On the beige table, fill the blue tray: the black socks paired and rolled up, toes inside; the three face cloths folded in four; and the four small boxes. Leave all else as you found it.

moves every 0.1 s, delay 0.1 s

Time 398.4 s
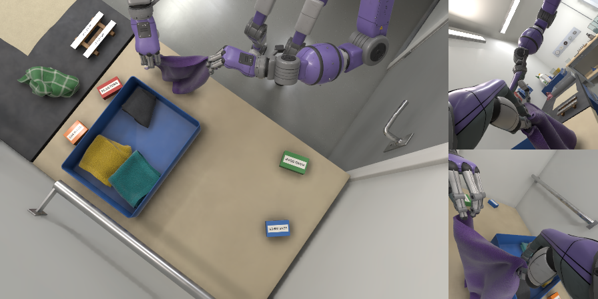C582 R447772357496599485514485402001t515544621i521560625m503559625r488554622e438709459 L489774353427568500566571474000t516459625i522448626m503450625r488457620e606778368

R509490500499507499500 L509488487498493495500
R512487500499508499500 L512485483498491495500
R514486500499509499500 L513485481499490495500
R515487500499509500500 L512485482499489496500
R517486500499509500500 L512484482499487496500
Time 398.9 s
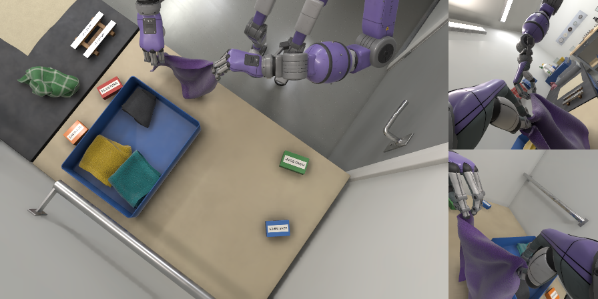C582 R451767357496598483502483401001t515544621i521560625m503559625r488554622e438706460 L494768345432573489573565481000t516459625i522448626m503450625r488457620e610774364

R518486500499509499500e501493497 L513484481500486495500
R519485500499509499500e502491494 L513484480501486493500
R519489501499509499500e501494495 L511486482502486494500
R518491501498508500500e502495492 L511489484504485496500
R518493500499507500500 L511491486504485498500
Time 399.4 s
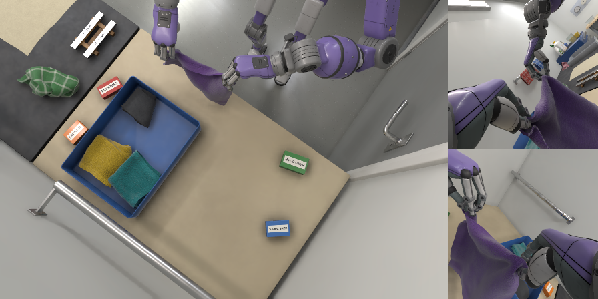C582 R461759357494598482485481403001t514544621i521560625m503560625r488554622e439703458 L501760335445579474582558501000t516459625i522448626m503450625r488457620e610772362

R517491497499507499500 L512491486504485498500
R514493493499507499500 L511492486505485498500
R512492489499507500500 L511491485505484498500
R511492486499507500500 L512491485505485497500
R510492486499507500500 L512491484505485497500
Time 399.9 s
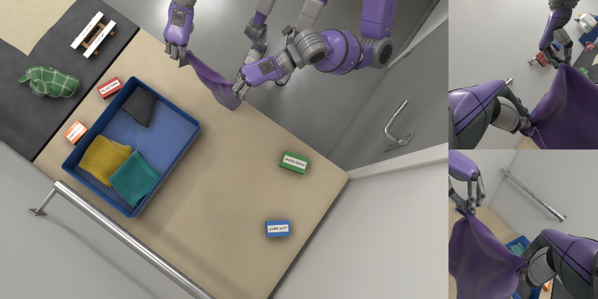C582 R469756355492598480473479406001t514544621i521560625m503560625r488554622e440700451 L507756327455583468580554527000t516459625i522448626m503450625r488457620e606772362

R512491485499508500500 L513491483505485497500
R514492484499509500500 L514491482506486497500
R517492481498509500500e514490469 L516491480508487496500
R518492480498509500500e517488468 L517491479509487496500
R519491480498509500500 L517491479509487496500
